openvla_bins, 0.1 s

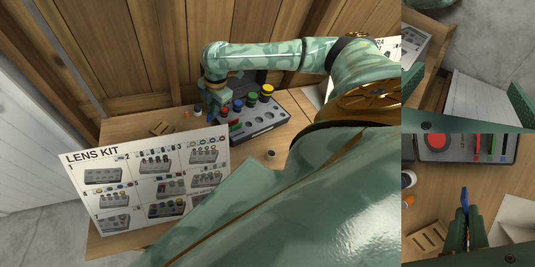R 43 -79 643, 0 57 82, 66 62 -43, 5. L -414 192 252, 0 58 81, -91 34 -24, 110. Base. Head -42 55. Camera 1444, 0 -57 -82

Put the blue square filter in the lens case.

150 134 131 128 133 136 0 128 128 128 128 128 128 255 128 128 128 128 128
